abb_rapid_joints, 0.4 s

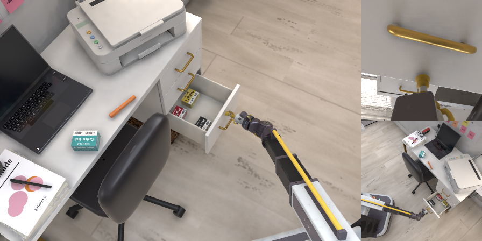R joints 94 58 145 145 109 -51 26, 132 -791 383, 69 -72 -12, 60 65 -46, 40. Torso joints 312. Camera 456 23 1852, -7 -49 -87, -97 24 -6
MoveAbsJ [94.4,58.2,145.2,145.2,108.5,-51.3,26.4], vmax, fine, tool0;
g_MoveTo 40.0;
Set_torso [312.3];

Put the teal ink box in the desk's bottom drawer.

MoveAbsJ [90.0,66.3,96.5,96.5,85.6,-31.7,30.1], vmax, fine, tool0;
